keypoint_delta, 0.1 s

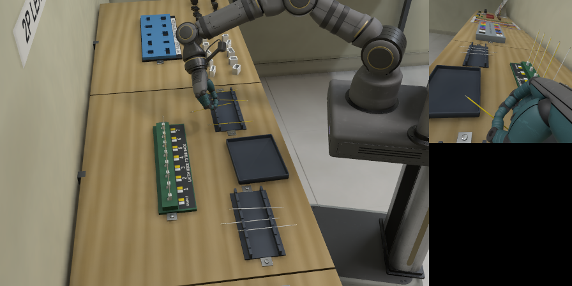R 4 768 1102, 53 83 -18, -32 0 -95, 0, tips 15 33 90, 16 42 91, 6 37 53. Base. Camera 1647, 0 63 78, 100 0 0

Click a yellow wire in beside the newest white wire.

R456507504530456437520456442t501503498i500497499m500500500 B500500500
